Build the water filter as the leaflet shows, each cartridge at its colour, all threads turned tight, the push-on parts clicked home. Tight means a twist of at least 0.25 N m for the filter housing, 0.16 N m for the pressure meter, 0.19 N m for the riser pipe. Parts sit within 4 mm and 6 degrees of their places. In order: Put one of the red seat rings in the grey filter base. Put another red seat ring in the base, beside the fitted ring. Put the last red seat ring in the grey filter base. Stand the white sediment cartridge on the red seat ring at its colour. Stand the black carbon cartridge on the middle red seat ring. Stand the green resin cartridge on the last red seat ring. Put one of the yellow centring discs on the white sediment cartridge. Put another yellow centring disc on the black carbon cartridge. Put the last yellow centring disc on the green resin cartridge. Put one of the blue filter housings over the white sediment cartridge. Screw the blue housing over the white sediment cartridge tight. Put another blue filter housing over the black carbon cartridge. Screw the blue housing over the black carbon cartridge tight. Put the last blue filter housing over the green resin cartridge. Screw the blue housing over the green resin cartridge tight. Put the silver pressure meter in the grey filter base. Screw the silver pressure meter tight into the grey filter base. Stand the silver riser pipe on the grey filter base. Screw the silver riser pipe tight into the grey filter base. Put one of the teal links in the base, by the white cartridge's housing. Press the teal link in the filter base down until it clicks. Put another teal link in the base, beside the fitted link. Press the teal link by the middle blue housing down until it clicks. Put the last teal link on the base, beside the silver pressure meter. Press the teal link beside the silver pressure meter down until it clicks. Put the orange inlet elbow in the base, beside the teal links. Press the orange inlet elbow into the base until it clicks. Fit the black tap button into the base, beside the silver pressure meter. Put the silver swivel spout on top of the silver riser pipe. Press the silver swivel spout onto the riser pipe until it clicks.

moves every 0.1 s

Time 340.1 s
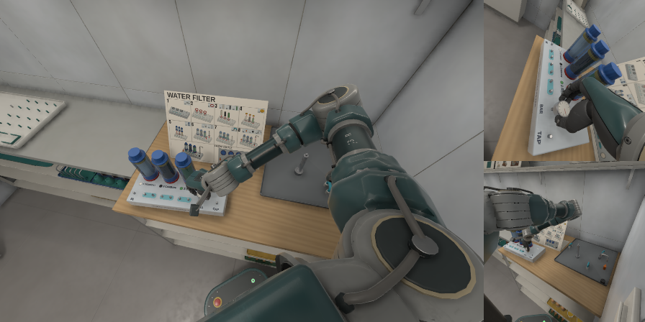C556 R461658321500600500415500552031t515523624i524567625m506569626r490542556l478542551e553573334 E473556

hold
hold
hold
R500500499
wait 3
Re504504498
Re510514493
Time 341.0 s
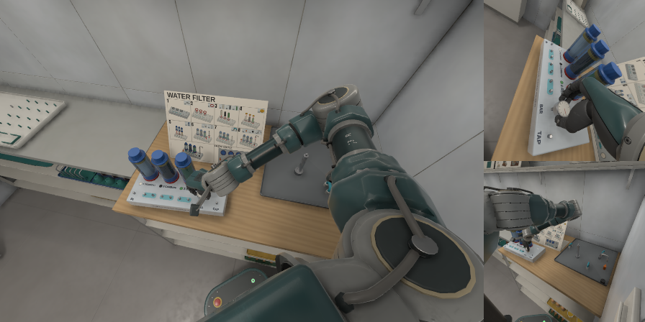C556 R461658321500600500415500552031t515523624i524567625m506569626r490542556l478542551e553573334 E473556

Re515524488
Re517528485
R500500499e516528484
Re514527483
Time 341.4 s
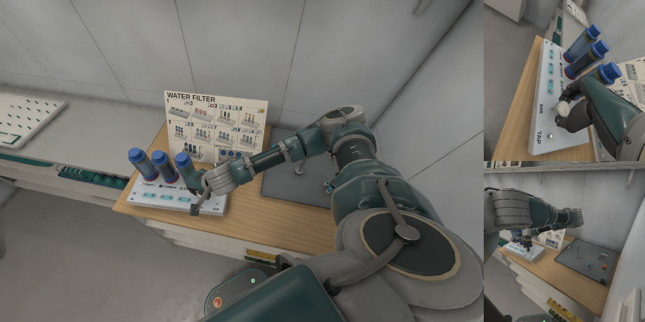C556 R461658321500600500415500552031t515523624i524567625m506569626r490542556l478542551e559583328 E473556

Re512527482
R500500499500500499500e511527481
Re510528480
Re508527479
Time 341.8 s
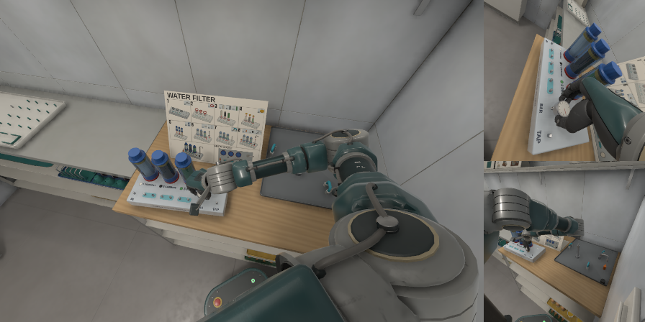C555 R461658322500600500415501552031t515523624i524567625m506569626r490542556l478542551e563595321 E473556

Re507527478
Re505525478
hold
hold
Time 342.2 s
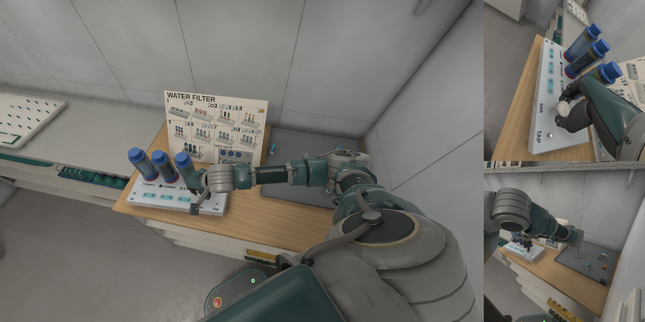C555 R461658322500600499415501552031t515523624i524567625m506569626r490542556l478542551e565604313 E473556

hold
R499500498
R498500497501500500500
R496501497502500500500
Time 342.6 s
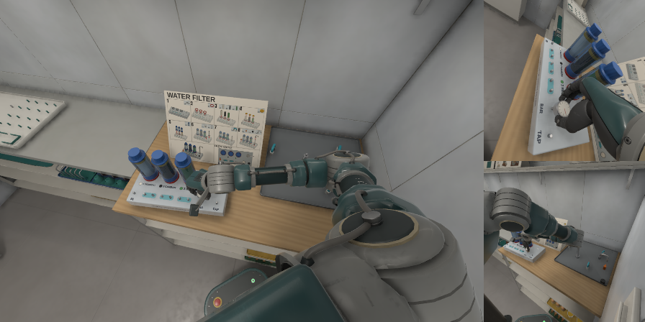C555 R461658321500600501415500552031t515523624i524567625m506569626r490542556l478542551e565604313 E473556

R495501497503500500500
R496501497
R496501496502500500500
R497502497502500500500t500518496r499501500
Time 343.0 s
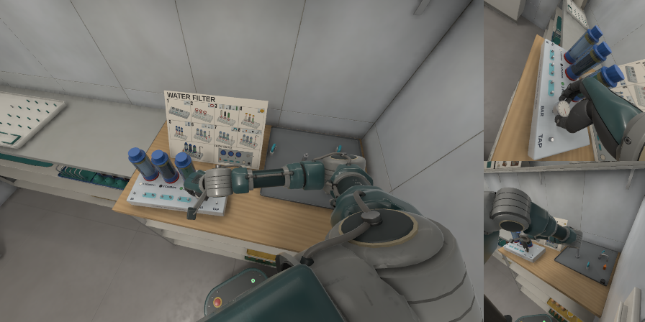C555 R459659321500600503415498552031t515523624i524567625m506569626r490542556l478542551e563605313 E473556

R498504497
R499505498
R499505498
R499505499
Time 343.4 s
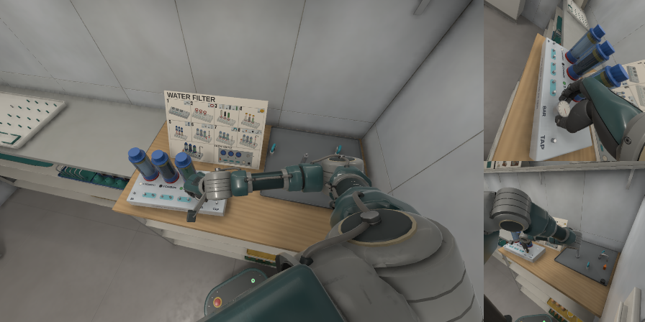C555 R459661320500600504415498552031t514523624i524567625m506569626r489543556l478542551e563607312 E473556

R500505499
R500505499
R499505499
R499499499
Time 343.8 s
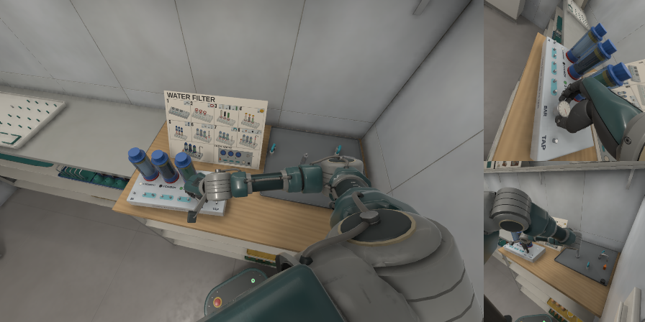C555 R458662321500600504415498552030t513522624i524567625m506569626r489543556l478542551e562607312 E473556

hold
hold
hold
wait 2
R499500499501517500500
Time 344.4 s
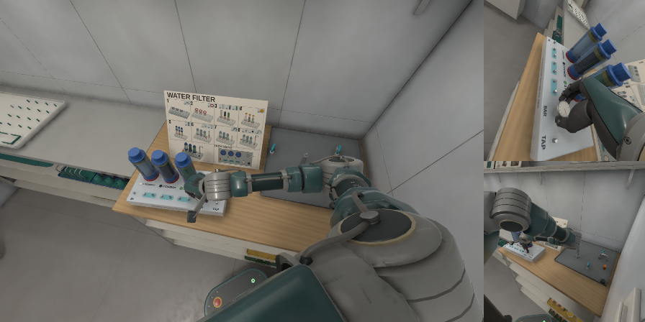C555 R459662321500600504415498552031t513522624i524567625m506569626r489543556l478542551e563607312 E473556

R499501499501534500500
R499501499501544500500
R499501500501546500500e466530476
R500501499501546500500t504518496i499494499
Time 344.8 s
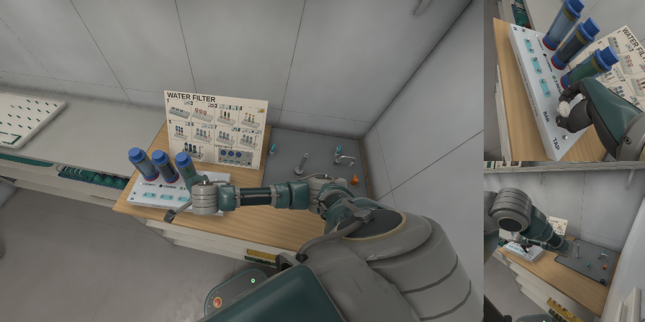C555 R458662321502600504445498584030t512523624i524567625m506569626r489543556l478542551e553619303 E473556

R500501499501546500500
R501501498500546500500e456521476
R501501497500543500500
R500501497500529499500
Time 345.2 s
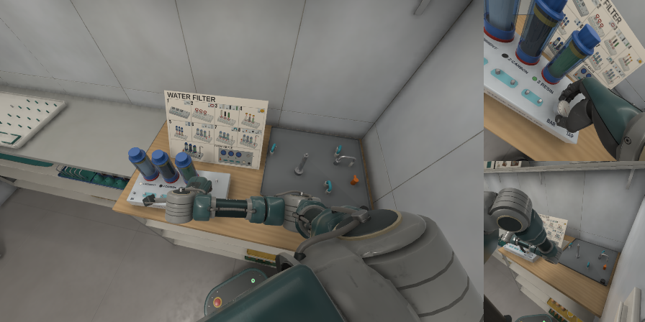C555 R459662321503600502512498599030t514524624i524568626m506570626r489543556l478542551e537627293 E473556

hold
Rt502516496i499491498m500488496
hold
hold
